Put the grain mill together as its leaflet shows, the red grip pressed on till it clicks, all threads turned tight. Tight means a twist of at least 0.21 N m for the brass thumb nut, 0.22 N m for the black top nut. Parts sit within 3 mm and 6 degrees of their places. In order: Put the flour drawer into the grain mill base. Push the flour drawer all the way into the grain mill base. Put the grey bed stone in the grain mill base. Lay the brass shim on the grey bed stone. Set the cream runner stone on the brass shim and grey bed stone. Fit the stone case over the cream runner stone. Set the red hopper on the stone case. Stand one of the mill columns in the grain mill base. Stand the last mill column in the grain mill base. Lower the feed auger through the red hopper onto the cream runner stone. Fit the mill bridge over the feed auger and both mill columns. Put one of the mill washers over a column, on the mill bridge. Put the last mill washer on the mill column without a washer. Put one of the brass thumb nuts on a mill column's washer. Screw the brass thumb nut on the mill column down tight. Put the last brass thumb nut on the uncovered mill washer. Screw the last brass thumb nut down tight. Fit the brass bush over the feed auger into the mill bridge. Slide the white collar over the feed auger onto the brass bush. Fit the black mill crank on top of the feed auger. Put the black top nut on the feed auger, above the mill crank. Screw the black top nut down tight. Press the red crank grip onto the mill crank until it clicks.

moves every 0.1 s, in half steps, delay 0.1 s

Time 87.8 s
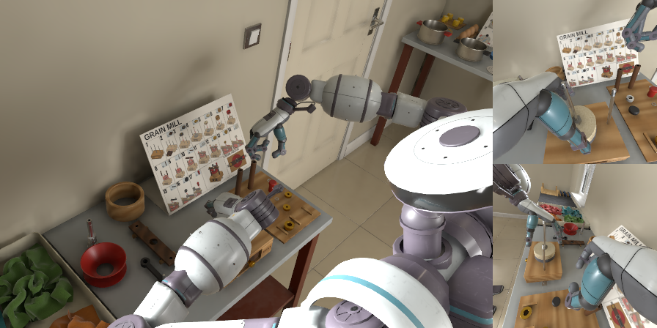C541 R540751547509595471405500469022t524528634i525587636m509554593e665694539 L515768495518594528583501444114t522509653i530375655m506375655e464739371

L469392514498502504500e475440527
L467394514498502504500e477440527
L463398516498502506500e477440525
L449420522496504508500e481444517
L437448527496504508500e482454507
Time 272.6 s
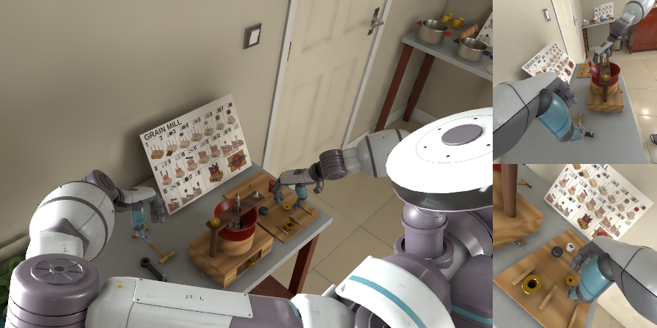C541 R566800548500600499415501552041t521527653i534588654m509588655e693696528 L460751465530595492473500404056t521480653i530403655m505404655e446654344

R500500500
R500502500
R500506500
R500510500
R500512500
R500510500
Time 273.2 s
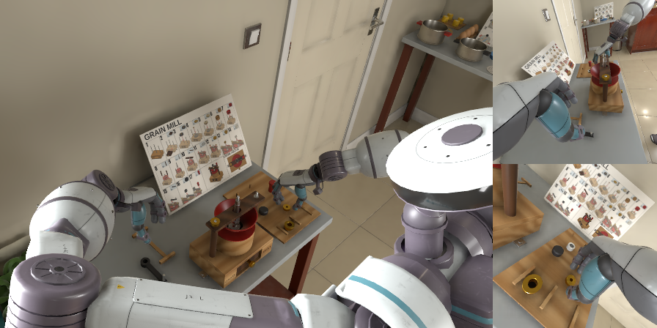C541 R566801548500600500415500552041t521527653i534588654m509588655e693697528 L460751465530595492473500404056t521480653i530403655m505404655e446654344

R500510500502500502500
R500510500
R500510500
R500508500e494498504
R500508500
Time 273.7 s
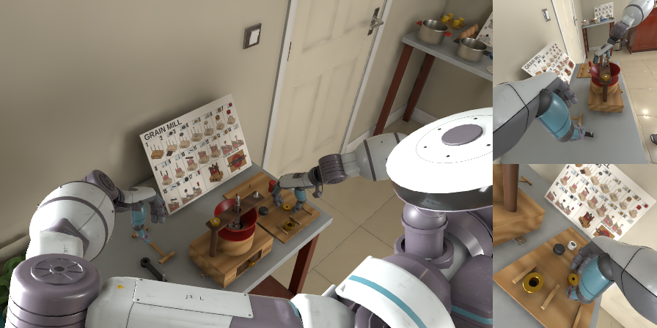C541 R565804548499600500415499552041t521527653i534588654m509588655e692698528 L460751465530595492473500404056t521480653i530403655m505404655e446654344

R500506502
R500500500t501501500 L500500500
hold
hold
hold
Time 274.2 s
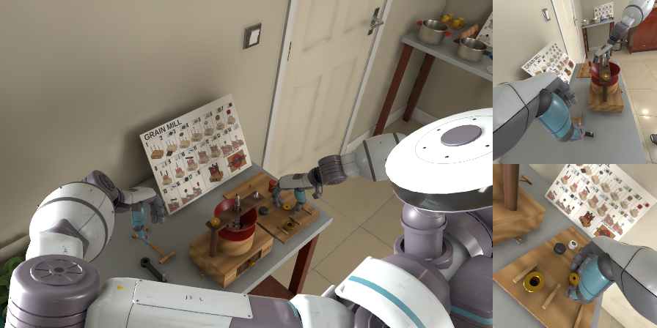C541 R566804548500600500415499552040t522527653i534588654m509588655e692698528 L460751464530595492473500404056t521480653i530403655m505404655e446655344

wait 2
Rm500499499
R502500502t500504500i500497500m500495499
Rt500507500i500493500m500492500
Rt500510500i500490500m500490500
Rt500509500i500491500m500496500
Rt500503500i500496500m500496500
Rm500499500
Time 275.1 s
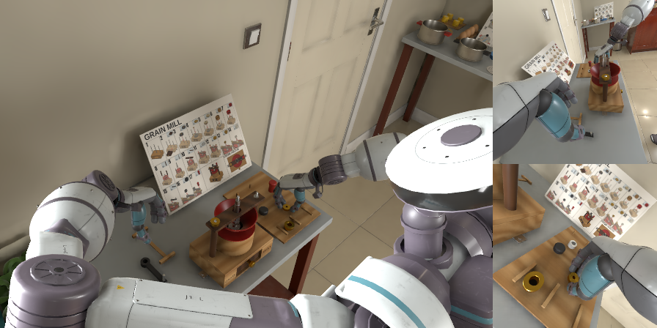C541 R566804548499600500415499552022t522536653i534579655m509578654e692698528 L460751464530595492473500404056t521480653i530403655m505404655e446655344

Rt501515495i499493497m499493497
Rt503530489i498486495m499487494
Rt505537484i497482493m499484492
Rt505534486
Ri496481493m499484493
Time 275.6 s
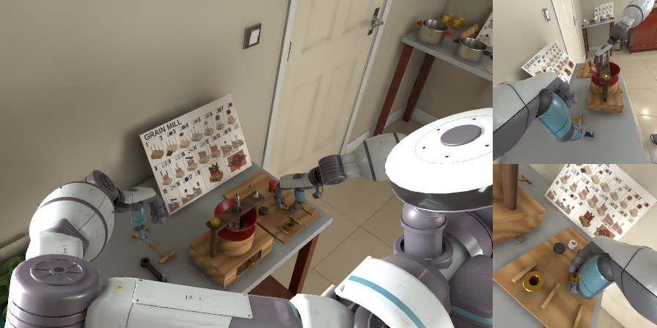C541 R566804548499600500415499552015t521541652i534577654m509576653e692698528 L460751464530595492473500404056t521480653i530403655m505404655e446655344

Rt504527490i497484495m499487495
R498490500t503521493i498487496m499490497
R498478498t503520493
R494460494500498500500t503518494i498488496m500492496
R489446486500494500500t502516495i498489497m500493497
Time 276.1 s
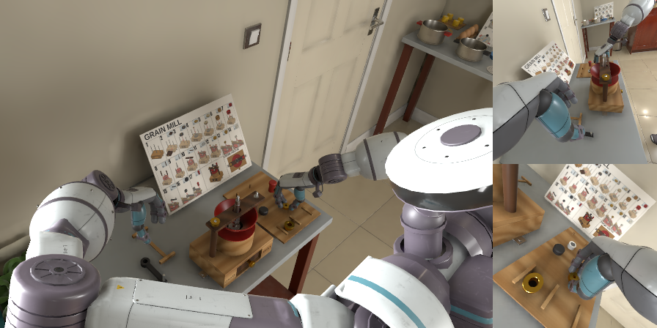C541 R566802548499600500415499552015t521541652i534577654m508575654e692697528 L460751465530595492473500404056t521480653i530403655m505404655e446655344

R477432475500490500500i498490497
R466424464498486500500
R458418456498482500500t502518494i497489496m500492497
R454414452500480498500t503521493i497487496m500491496
R454412450500480498500t503525491i497485495m500489495e477480515
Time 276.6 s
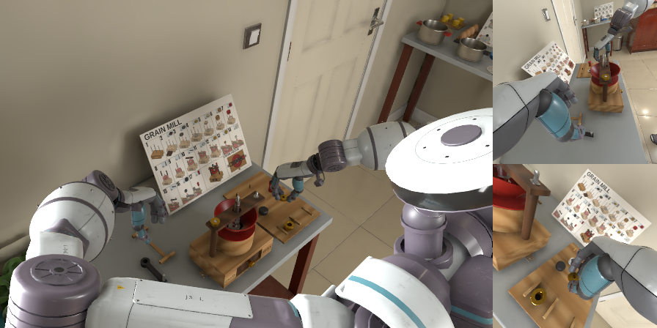C541 R559784541499600500410499543016t521540652i534577654m509575654e693693529 L460751464530595492473500404056t521480653i530403655m505404655e446655344

R452412450498480500500t503526491
R452412450498480500500
R451412448498478500500
R454412450500478500500t503525491
R452414450500480500500t503524492
